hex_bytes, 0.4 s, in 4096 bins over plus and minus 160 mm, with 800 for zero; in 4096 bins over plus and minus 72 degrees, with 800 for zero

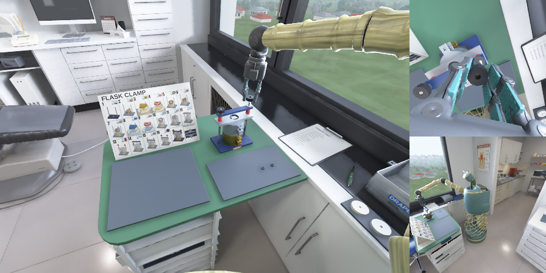R 204 396 750, 0 100 0, 94 0 -35, 32. Base. Head -5 40. Camera 653, 0 64 76, 100 0 0

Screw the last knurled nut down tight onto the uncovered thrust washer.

86180A829800800800C58800800800800800
